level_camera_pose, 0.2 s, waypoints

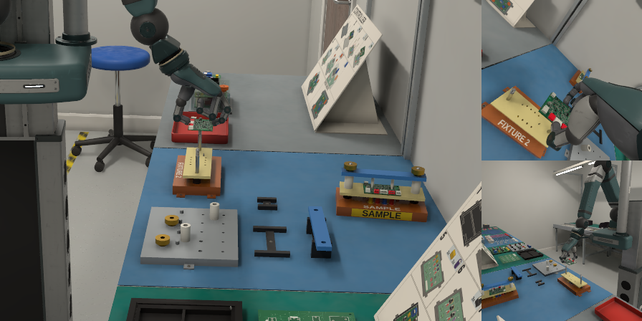R -62 545 1603, -4 100 -1, 100 4 1, 28, tips 16 17 109, 16 77 109, 7 45 63. Base. Camera 679, 1 36 93, 100 -4 0
R484636651496600499600504501028t500500500i500500500m500500500 B500500500

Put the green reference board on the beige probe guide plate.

R484636651496600499600504501014t500507499i501493498 B475500498
